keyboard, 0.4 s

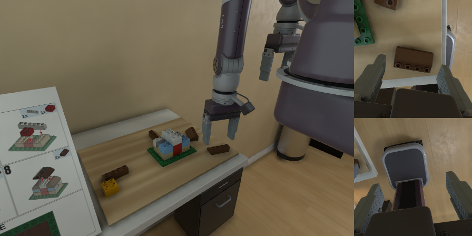R 320 150 615, 0 100 0, 86 0 51, 94. L 134 320 502, 0 100 -1, 95 0 31, 78. Base. Camera 379, 0 45 89, 100 -1 0

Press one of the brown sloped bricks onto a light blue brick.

L> d2 f28 w1
